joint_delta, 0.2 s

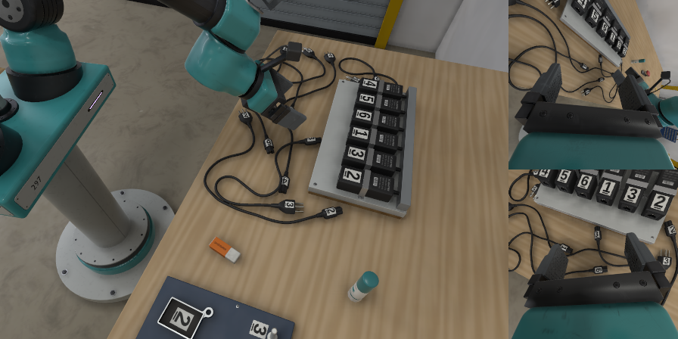R joints -23 47 95 66 -15 102, 702 36 139, 71 28 -64, 36 -93 -1, 94. L joints 6 20 108 61 13 128, 627 280 236, 71 -36 -60, 6 -83 56, 94. Camera 717 -462 580, -10 58 -81, 98 18 0

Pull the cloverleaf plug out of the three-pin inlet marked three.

R500497503502501499500 L500500500500500500500
